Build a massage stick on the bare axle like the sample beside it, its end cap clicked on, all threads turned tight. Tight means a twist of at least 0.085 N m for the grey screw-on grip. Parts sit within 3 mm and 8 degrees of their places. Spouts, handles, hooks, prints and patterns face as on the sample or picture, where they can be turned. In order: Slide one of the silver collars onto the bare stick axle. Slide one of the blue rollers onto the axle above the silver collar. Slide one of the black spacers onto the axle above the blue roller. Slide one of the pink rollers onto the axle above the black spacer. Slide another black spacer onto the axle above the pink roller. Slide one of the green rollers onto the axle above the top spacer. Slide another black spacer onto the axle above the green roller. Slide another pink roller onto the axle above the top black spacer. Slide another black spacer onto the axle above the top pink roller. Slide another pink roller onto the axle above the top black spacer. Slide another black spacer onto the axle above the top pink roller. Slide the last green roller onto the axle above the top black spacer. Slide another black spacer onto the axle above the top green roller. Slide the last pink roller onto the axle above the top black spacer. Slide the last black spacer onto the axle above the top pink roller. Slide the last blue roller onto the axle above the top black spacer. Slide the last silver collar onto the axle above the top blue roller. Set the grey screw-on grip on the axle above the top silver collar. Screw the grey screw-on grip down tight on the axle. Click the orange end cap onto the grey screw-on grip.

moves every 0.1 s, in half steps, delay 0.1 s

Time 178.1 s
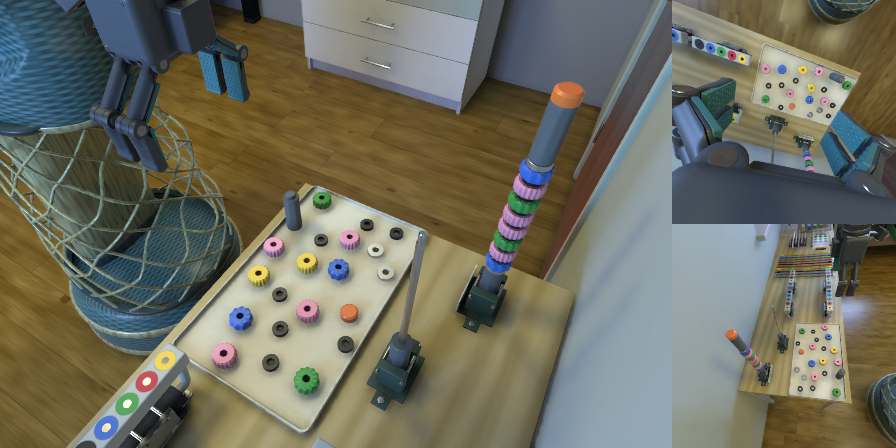C548 R462571347500600500548500588112e347477336

hold
R501500502
R504502507502500499500
R509508516505502496500
R516512525508504493500
R521518534512506492500
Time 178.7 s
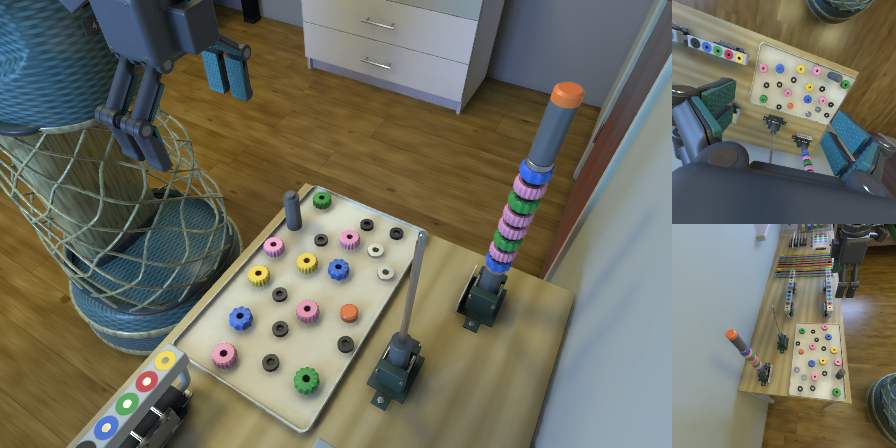C548 R463572349502600503549497587112e348478336

R526522544518506490500
R531524553521508487500
R534524559523512485500
R539522568527516486500
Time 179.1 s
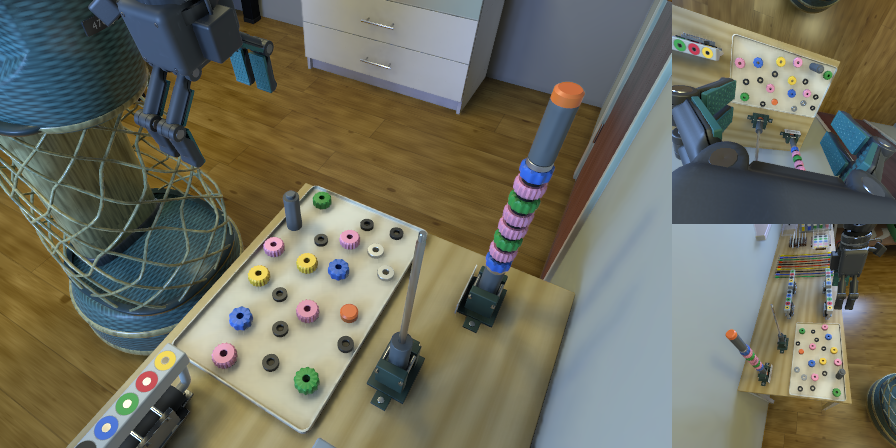C548 R469577359510598516553481582112e351482333

R543522575533518484500e518524482
R546522578535520483500
R547516580537524483500
R547510580541528484500
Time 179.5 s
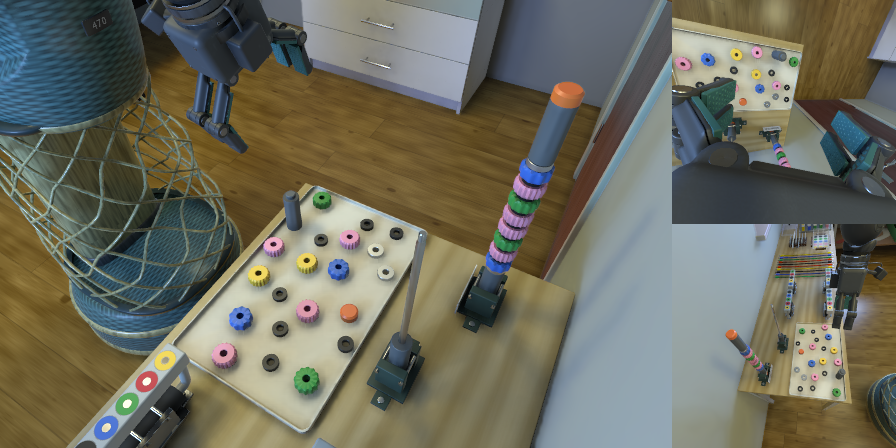C548 R479582376524590535561458567112e356487329

R549506579543530485500
R551502572544534487500
R551500566547538490500
R548498556550542491500
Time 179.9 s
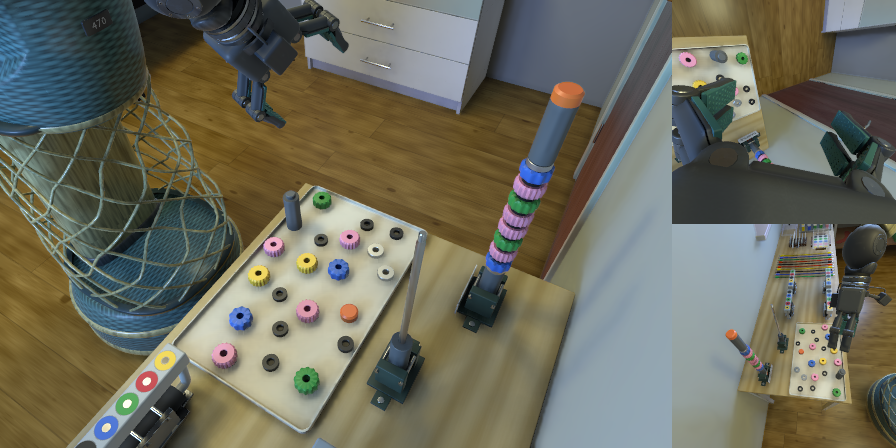C548 R490583392543573553569435534112e361496324

R547496544548544494500
R546496534547546496500
R542500523548548500500
R537504512547550503500
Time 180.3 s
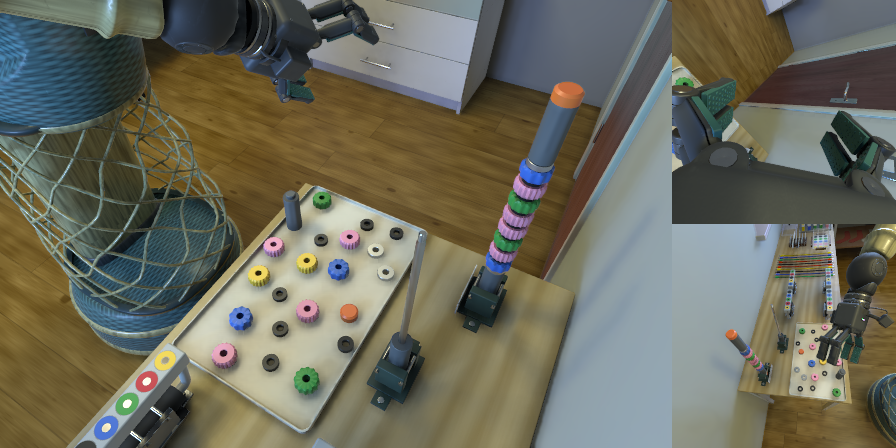C548 R500583401564552557570430485112e365505319

R532510497545552505500
R526518488544552508500e511558476
R520526482540552509500e511560476
R511534474537552512500e510556476
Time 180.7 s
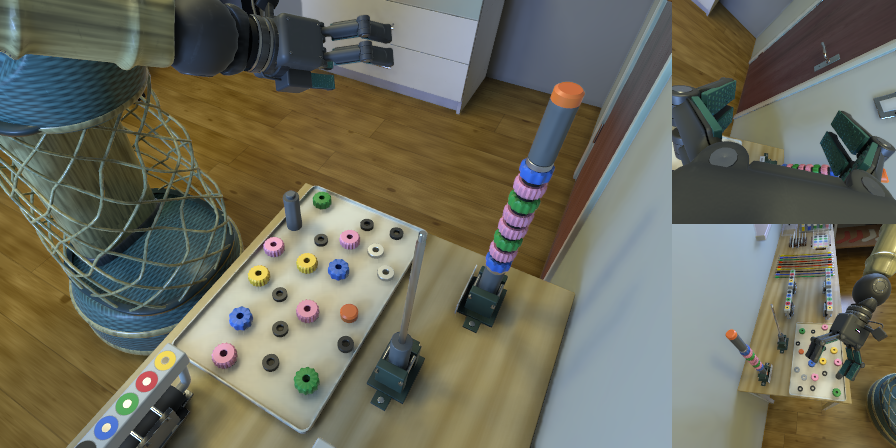C548 R507586400581539543558447439112e368516314

R503538470536550514500
R497546468532548516500
R490550466528548517500e506550484
R482552468526544517500e504550484
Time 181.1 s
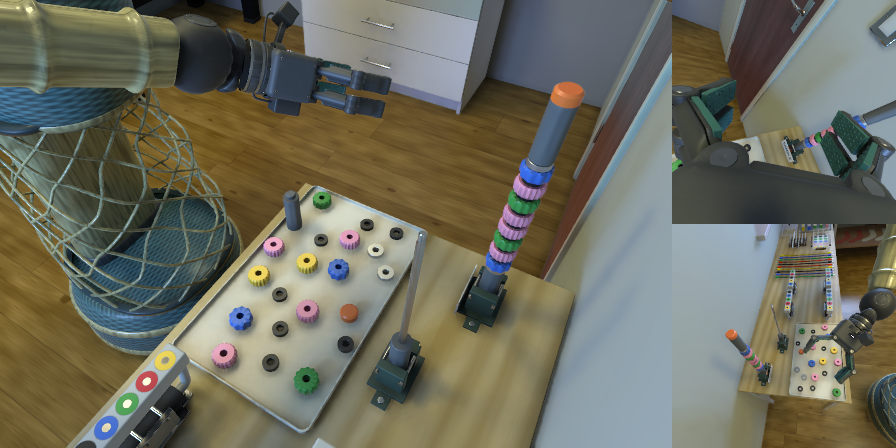C548 R507595393589540521534472410112e370527310

R476552468522542516500e502542485
R470550471517540516500e505536490
R468550476515536516500e503532491
R468546478513532517500e502526491
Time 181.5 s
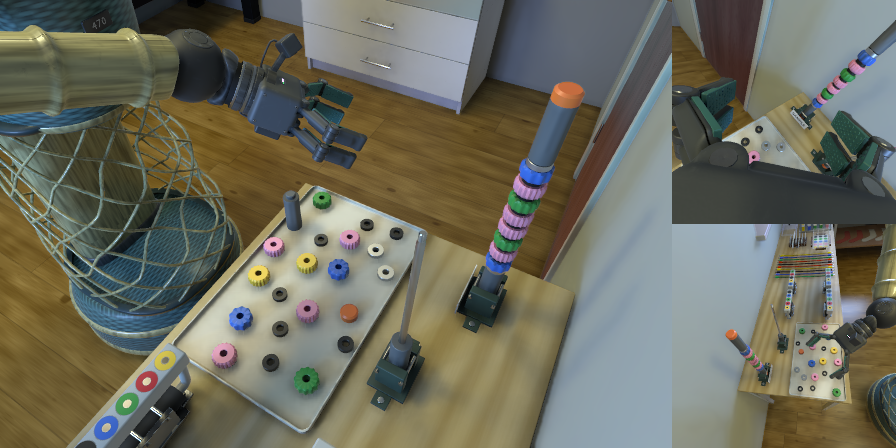C548 R501607386587550500506490401112e370535308

R467540481511528516500e500524492
R468536483508524514500e501522496
R471530486508522512500e501518496
R476524490505518509500e503516497
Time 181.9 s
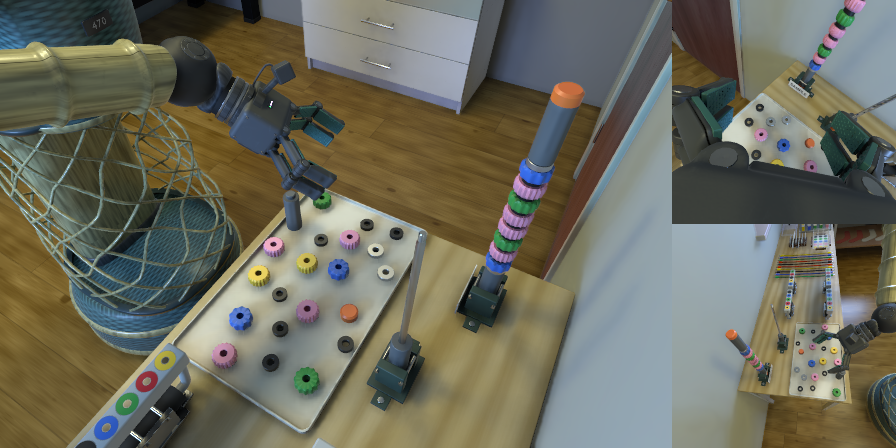C548 R494615382579560488486498401112e370541306

R481520493502512508500e504512499
R486514496502508506500
R493506498503506503500
R498502501
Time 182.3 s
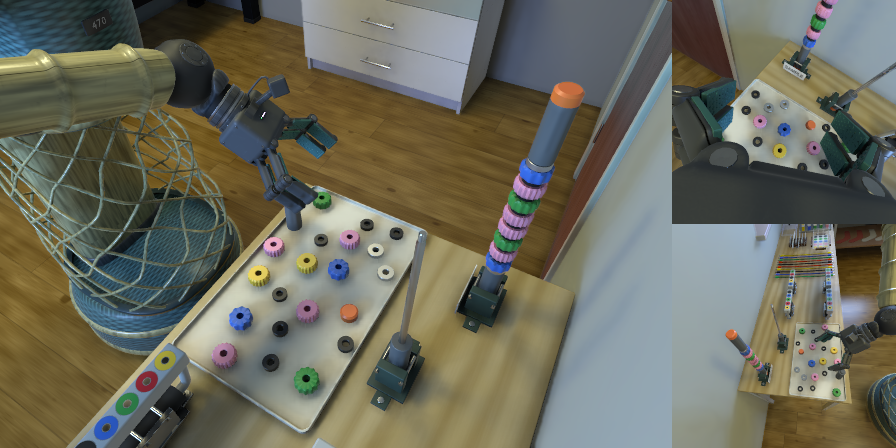C548 R490619380575564483478500403112e370542306

hold
hold
hold
R515514493498500501460
R533532486498500501460
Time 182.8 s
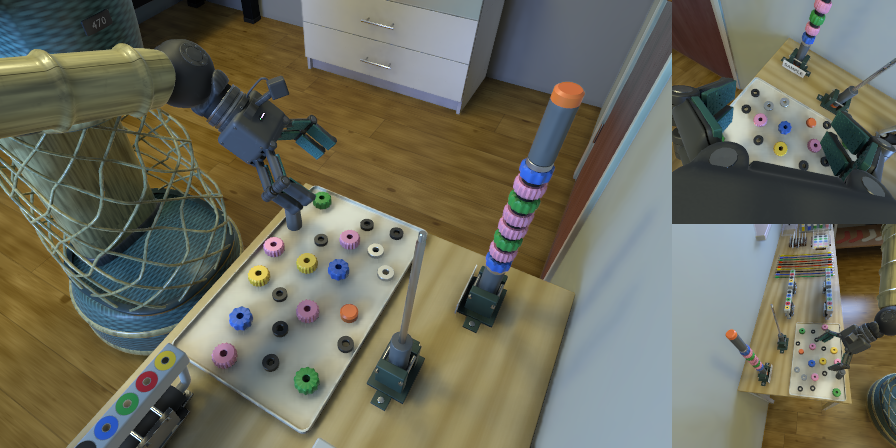C548 R490619380575564482477500403112e372543306

R552550478500500500460
R565560472500500500460
R567566472500498500475
R569566473
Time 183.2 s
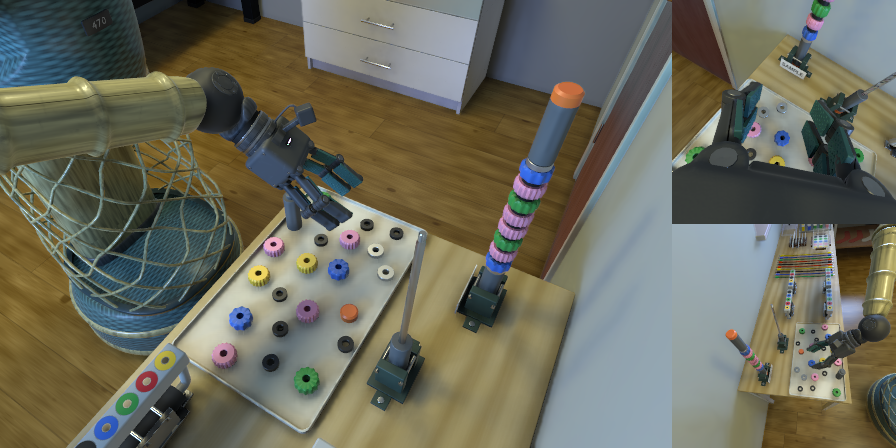C548 R502631375574565482477500403045e380549308

R565564472
R559558474
R545544482
R530528489
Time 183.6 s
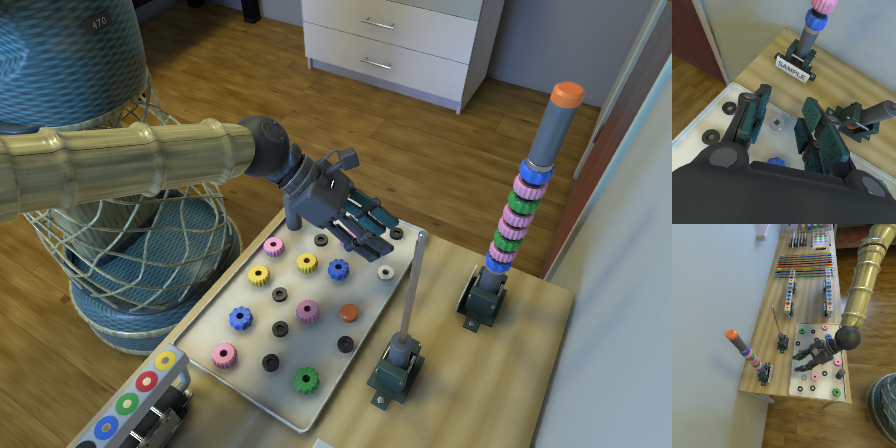C548 R516645369574565483477500403043e389556311

R513512494
hold
R500498500
hold
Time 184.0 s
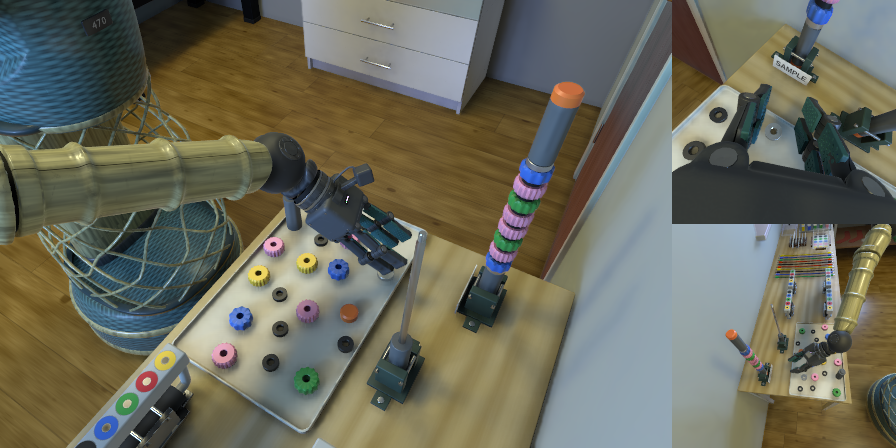C548 R518647368574564483478500403043e390558311

hold
hold
R501520502
R501540502
R500548500
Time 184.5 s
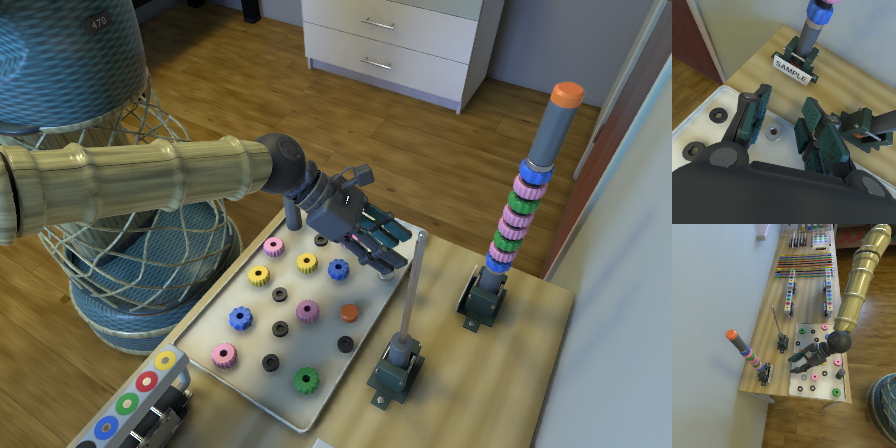C548 R519650368574565483477500403043e391560312

R500540500
R501528502
R501520502
hold
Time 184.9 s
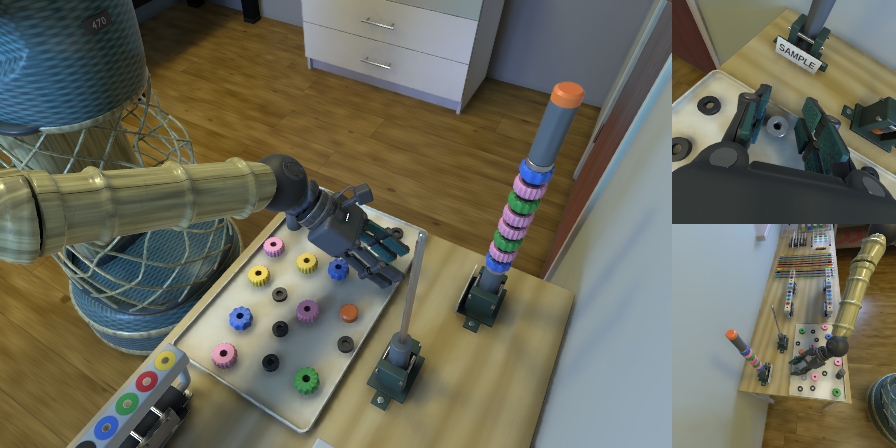C548 R519658368574564483477500403043e392565312

hold
hold
R499500502
R499498502500500500490
R500498500500500500478
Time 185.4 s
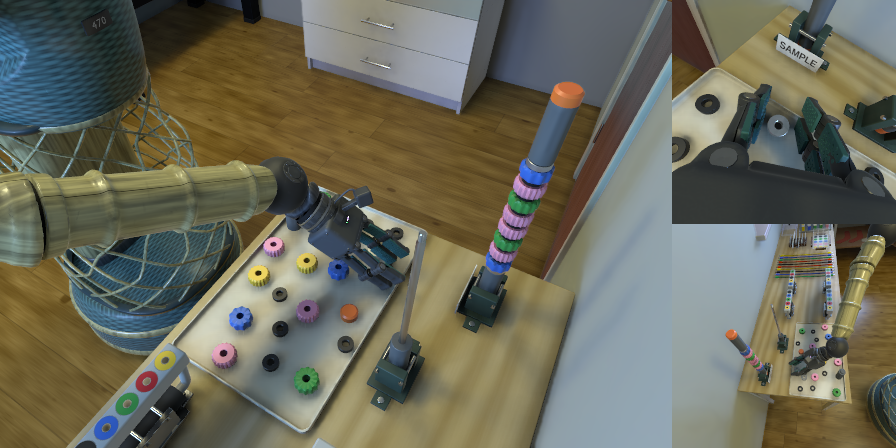C548 R519658368575564483477500403043e392565312

hold
hold
hold
hold
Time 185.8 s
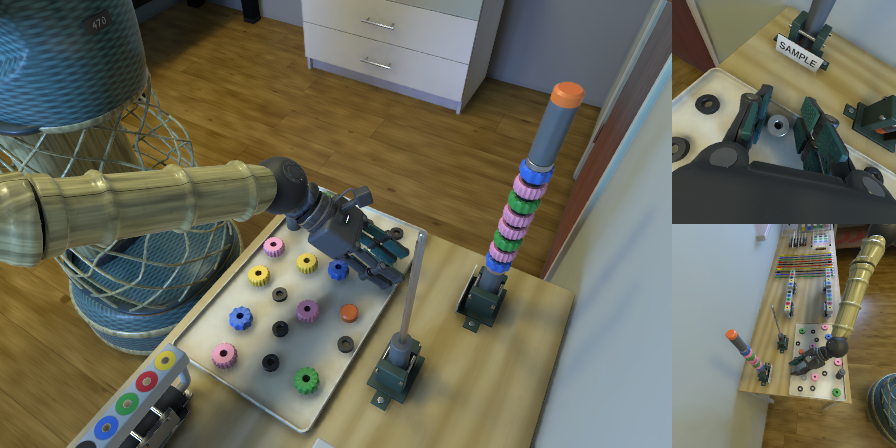C548 R519658368575564483477500403028e392565312

hold
hold
R500494500
R498474499500500500490
R496448493
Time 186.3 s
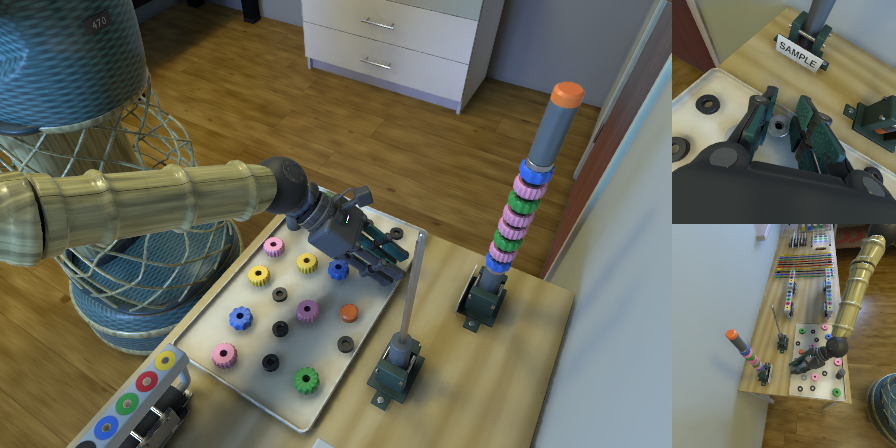C548 R519657368575564483477500403027e391564312

R491422478500498500500
R486408460500496500500
R481402451500496500500
R480404448501496502500e435436484
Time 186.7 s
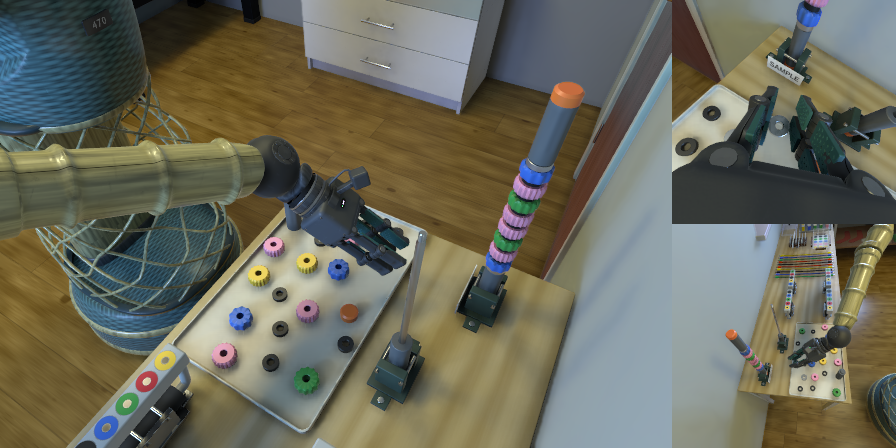C548 R516640361575564484479500402027e381550308

R482406447501494502500
R481406445500494500500
R479406444500494500500
R479408444498494501500
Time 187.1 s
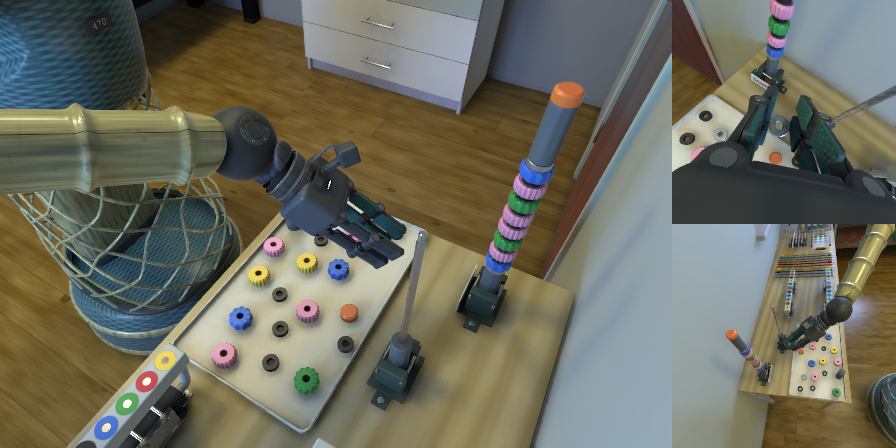C548 R512619349576564488483500401027e366537306

R481408445498496501500
R484406446500496500500
R488406447501494502500
R493404448e456456507
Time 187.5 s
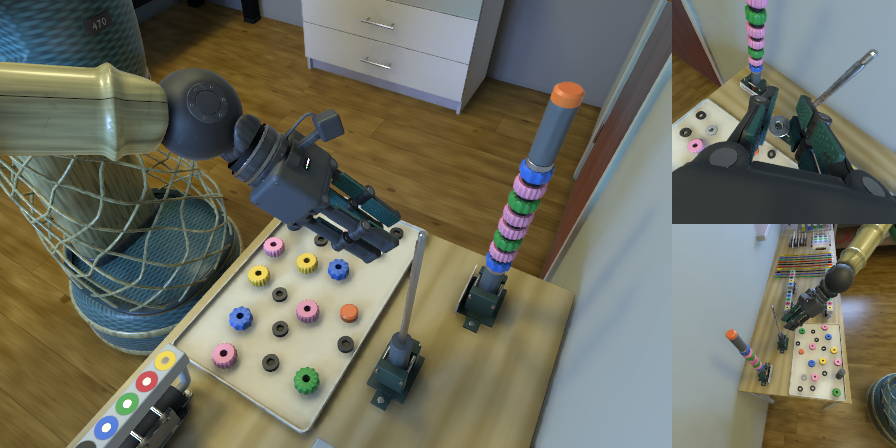C548 R508599337576564491488500401027e353525307

R503406453500496500500
R513414461500496500500
R520434475
R522456489
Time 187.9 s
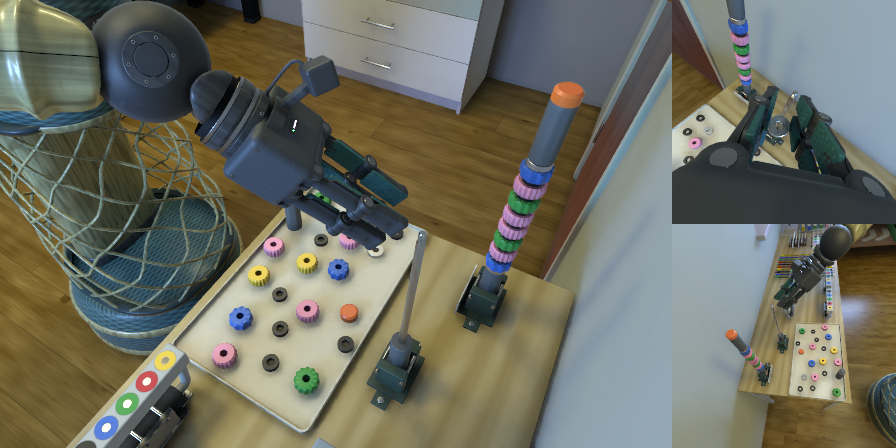C548 R509579327576564493491501400027e350518309

R514480498
R504494501
hold
hold
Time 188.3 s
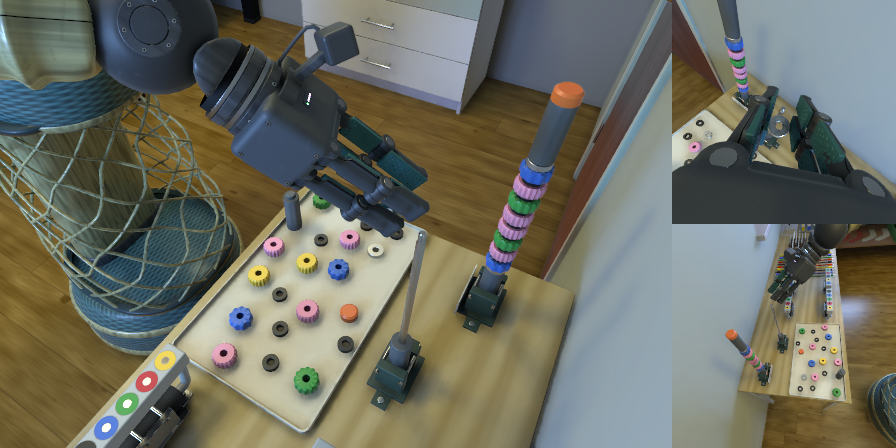C548 R511576326576564493491500400027e351517310

hold
hold
R501498502
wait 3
R524500497
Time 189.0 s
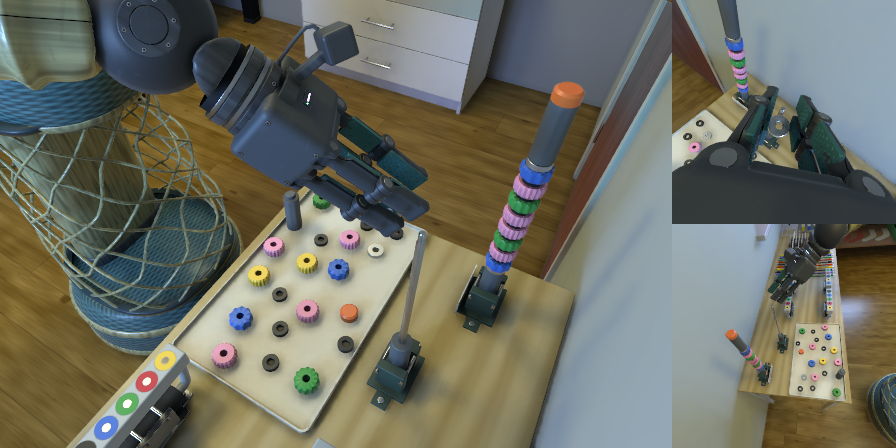C548 R511576327576564493491500400027e351517310

R544502495
R544506495
R532506497
R514506498
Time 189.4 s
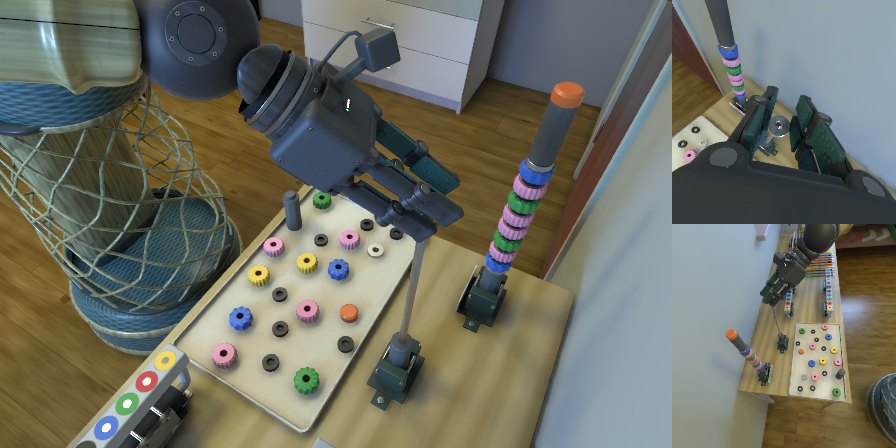C548 R520576325576565493491500400027e359517311

R504514501
R500518500
R500520500
R498530501
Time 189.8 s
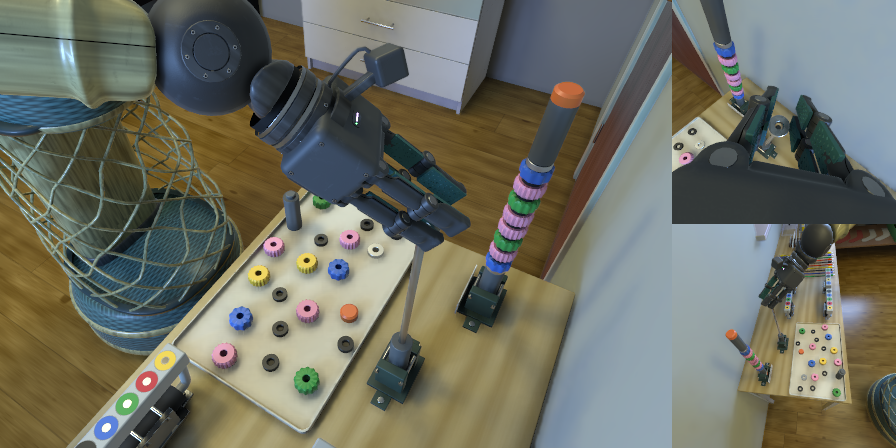C548 R521580325576564493491500400027e360518311

R501544502
R501568502
R501590502
R501604502
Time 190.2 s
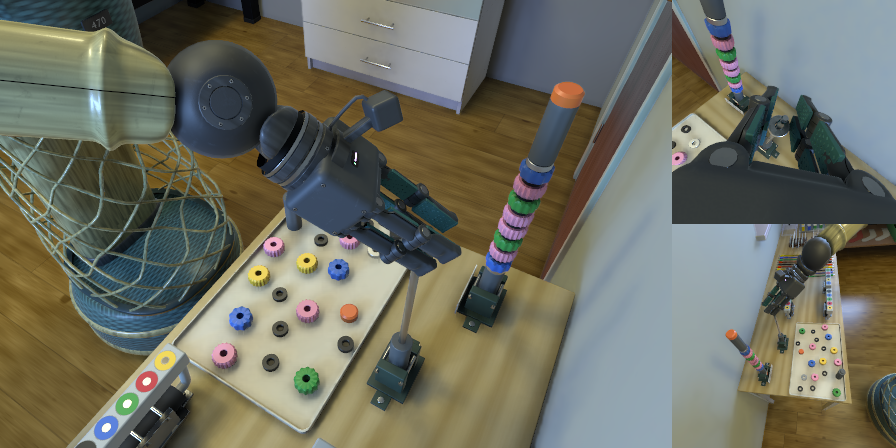C548 R520595325576564493491500400027e363523310

R501608502e518560484
R500608500
R500608500
R501602502
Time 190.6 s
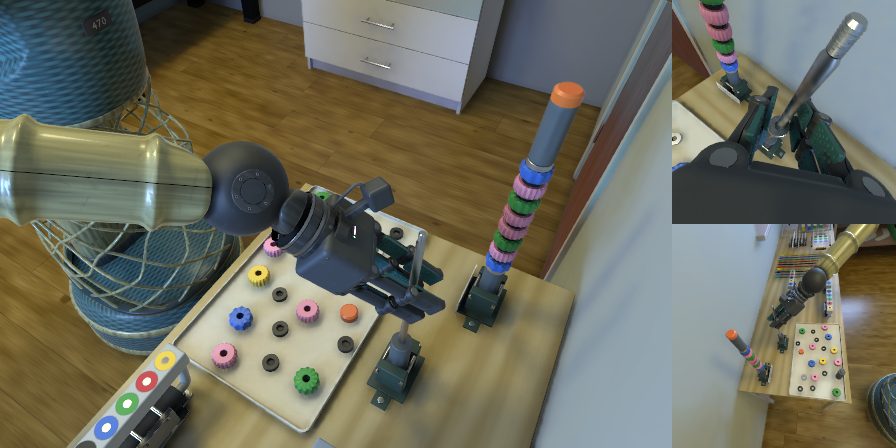C548 R520619325576565493491500400027e367536307

R501590502
R501568502
R499542502500500500517
R499518502
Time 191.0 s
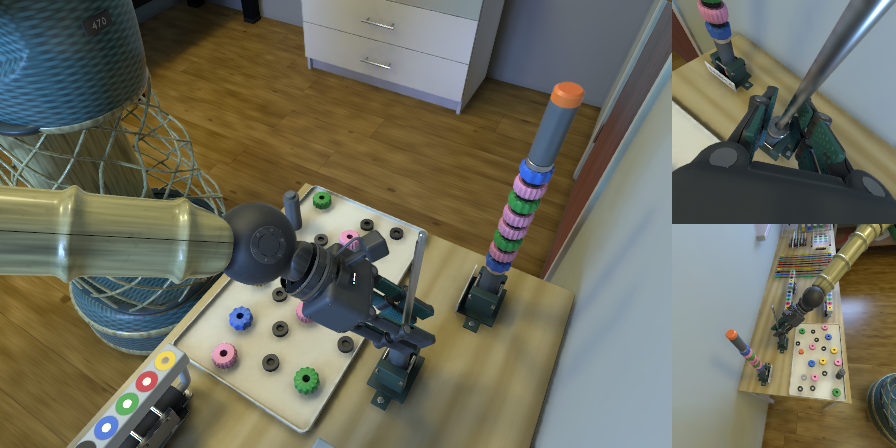C548 R520634325576564493491500400027e370547305

hold
hold
hold
hold
R474498504
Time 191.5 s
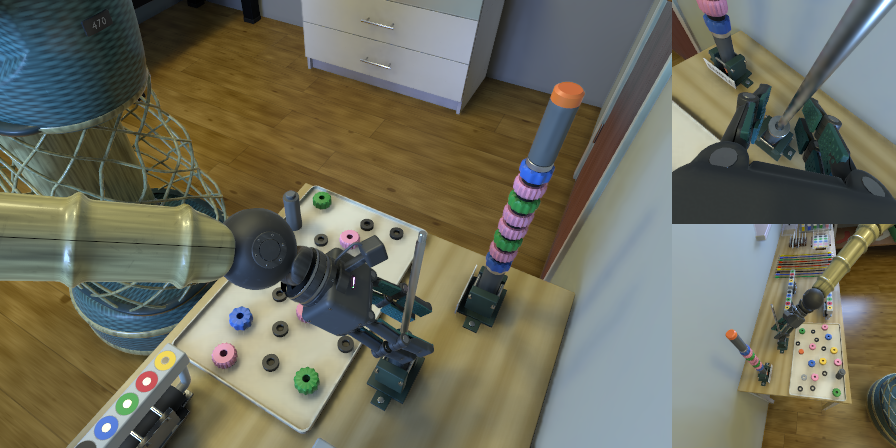C548 R520635325576564493491500400044e370547305

R448498509500500500507
R430504530
R427514555
R444526579
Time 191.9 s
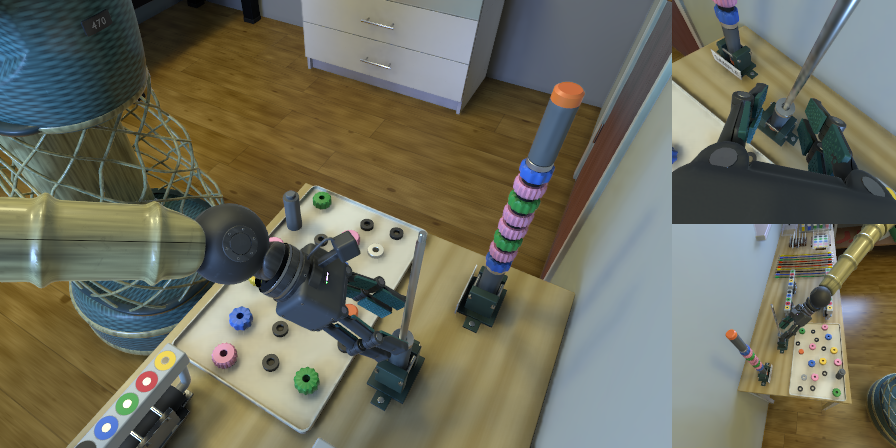C548 R508636330576564493491500400051e358551301

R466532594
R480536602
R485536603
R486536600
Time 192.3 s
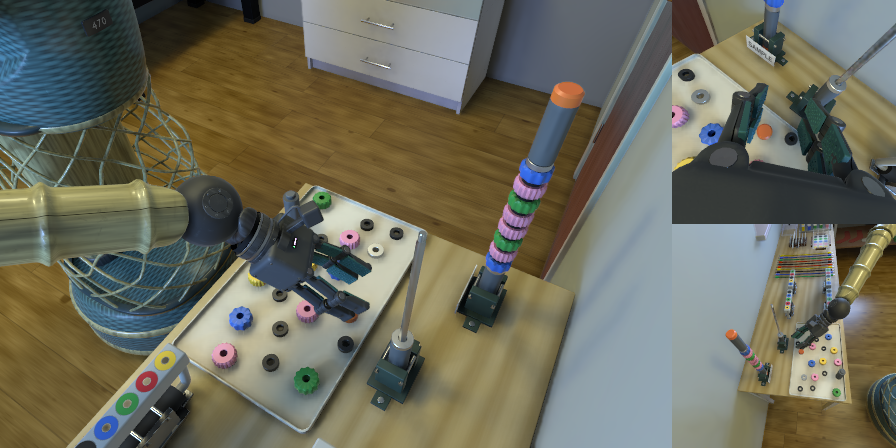C548 R501643350576564493491500400051e361559301

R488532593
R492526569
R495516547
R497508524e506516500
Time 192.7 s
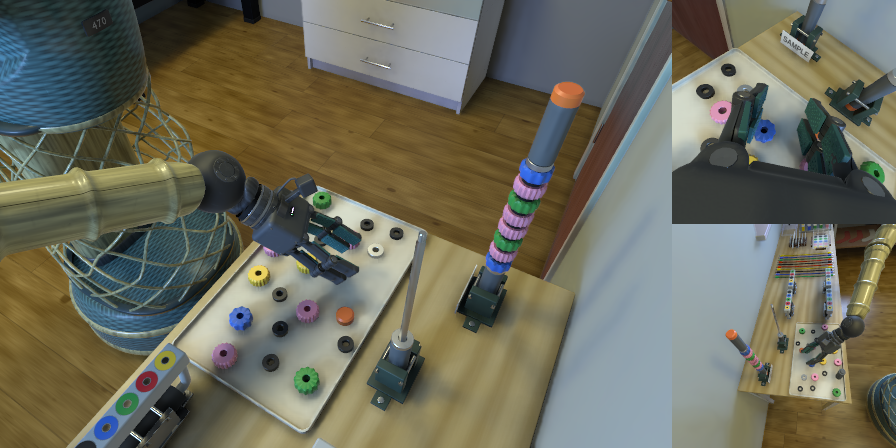C548 R499649367576564493490500400051e368565303

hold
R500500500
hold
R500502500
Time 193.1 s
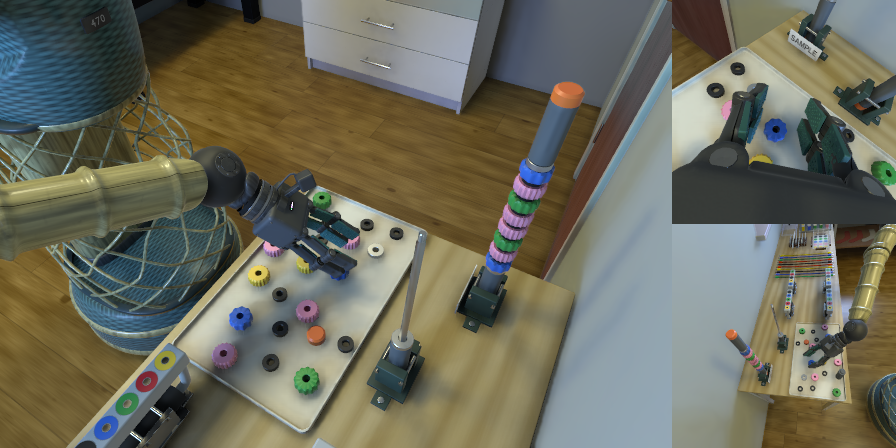C548 R498650369576565493491500400051e368567303

R501518502
R501534502
R502536501
R501528502
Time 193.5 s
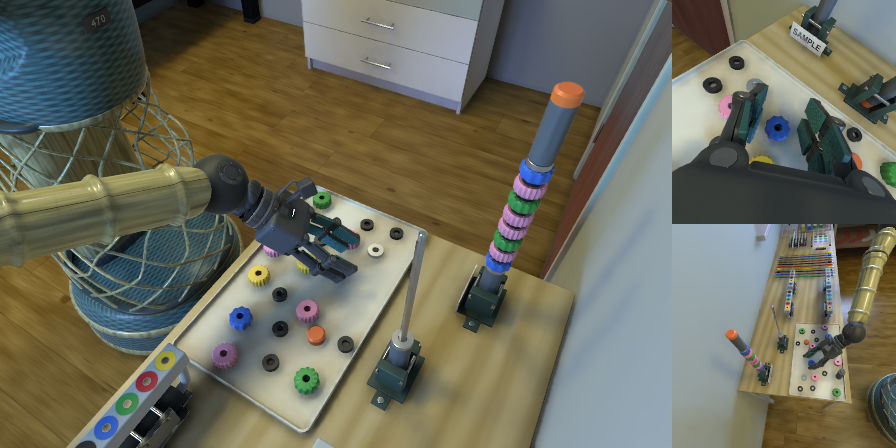C548 R499656369576565493491500400051e370570303

R498514501
R498506501
hold
R501500502500500500478
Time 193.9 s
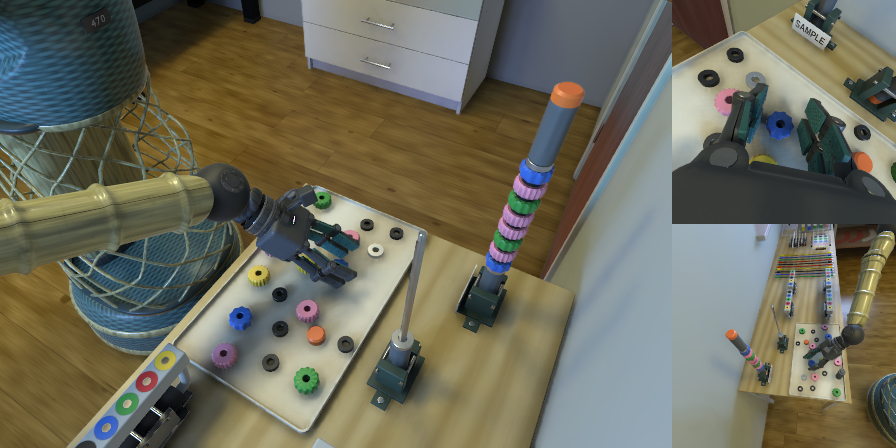C548 R499658369576564493491500400051e370572303

hold
R500498500
hold
hold
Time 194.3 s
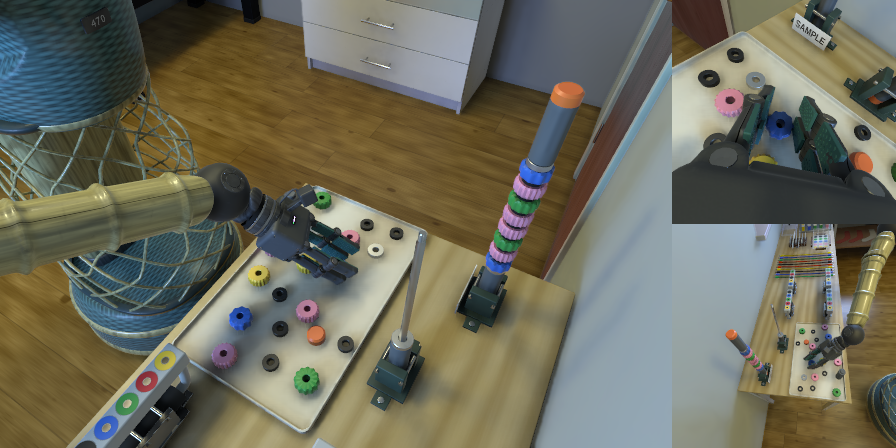C548 R499657369576564493491500400035e370572303

hold
R500496500500500500490
R501476498
R502450493
R504424480
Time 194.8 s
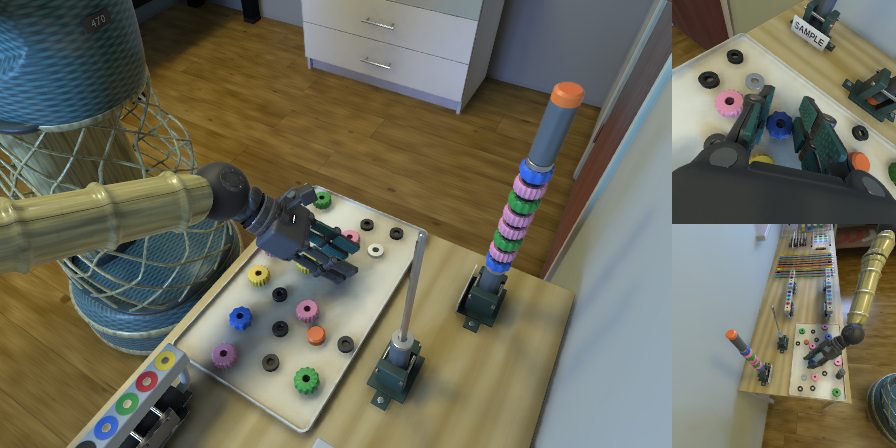C548 R499654369576564493491501400035e369568303

R509408466
R510404457
R511406453
R512408450
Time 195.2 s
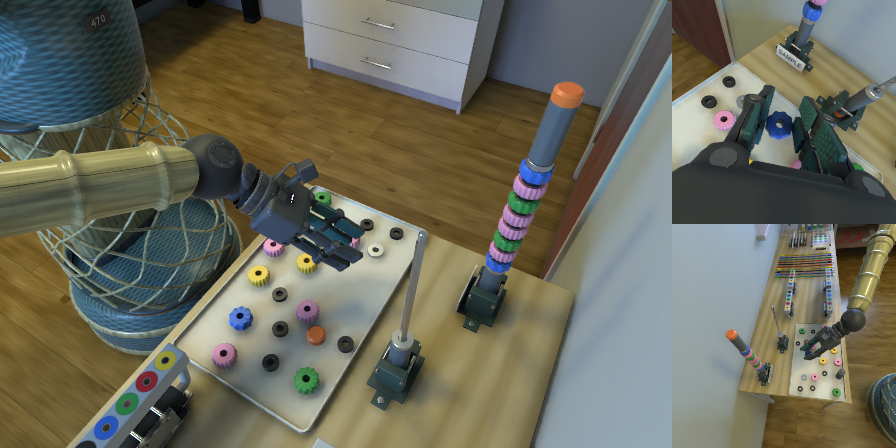C548 R500635361576564493491501400035e362554302

R512408448498500501500e466446500
R512406448
R512408448
R512408448
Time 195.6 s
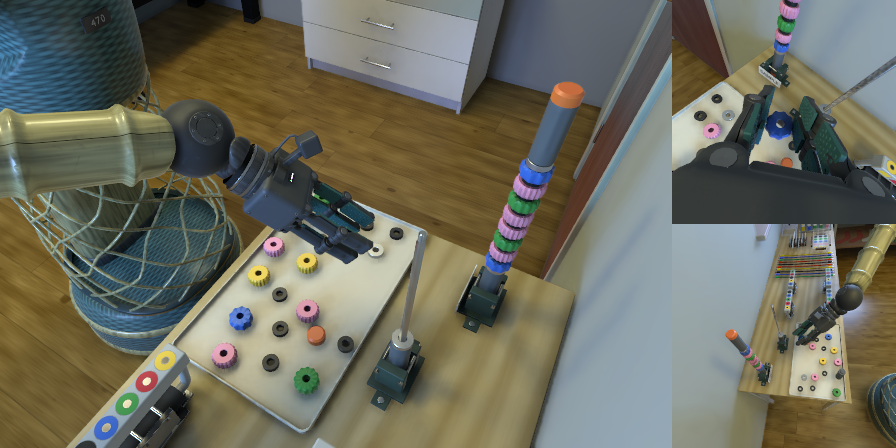C548 R503614349576564493491500400035e355541302

R514408448
R514408448
R512408448e477464507
R516410449
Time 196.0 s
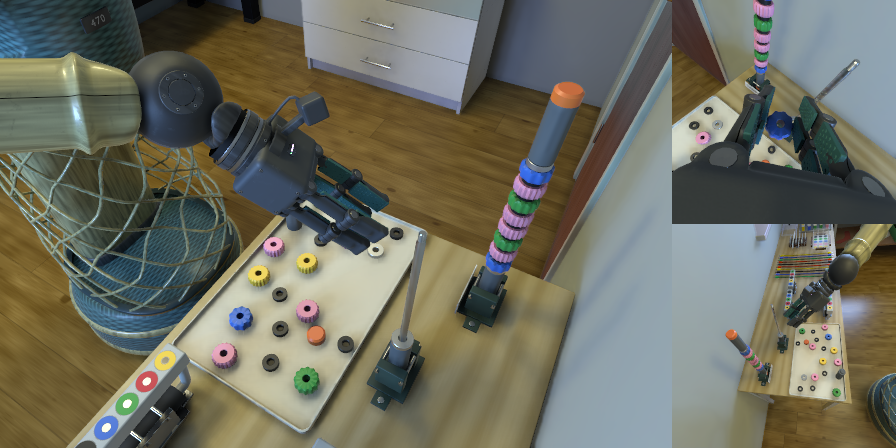C548 R506594338576565493491500400035e350531304

R524414449
R543430456
R558452464
R556478479
